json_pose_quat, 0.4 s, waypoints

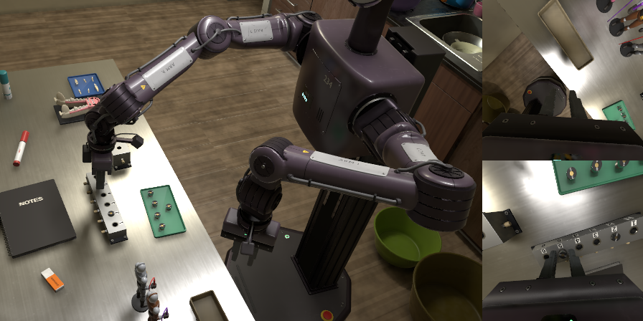R 670 -75 49, 8 2 -100, 10 99 3, 23. L 413 303 144, 0 0 -100, 82 -57 0, 25. Camera 746 836 1002, -34 -65 -68, -93 33 15
{"right": {"position": [0.670, -0.075, 0.049], "rotation": [0.041, 0.051, 0.998, 0.011], "gripper": 0.023}, "left": {"position": [0.413, 0.303, 0.144], "rotation": [0.000, 0.887, 0.462, 0.001], "gripper": 0.025}}

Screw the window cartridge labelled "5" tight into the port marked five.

{"right": {"position": [0.670, -0.074, 0.050], "rotation": [0.045, -0.395, 0.918, -0.007]}}
